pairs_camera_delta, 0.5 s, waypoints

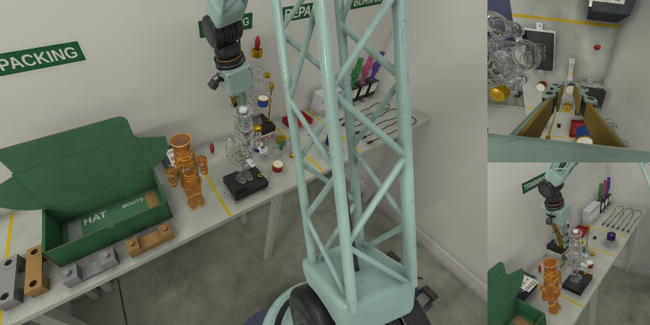R -2 -148 902, 16 64 75, -46 -62 63, 26. Camera 1486, 0 -70 -72

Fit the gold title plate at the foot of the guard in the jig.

position x=-15 y=+103 z=+97 rotation rx=+2.9 ry=+1.1 rz=-3.5
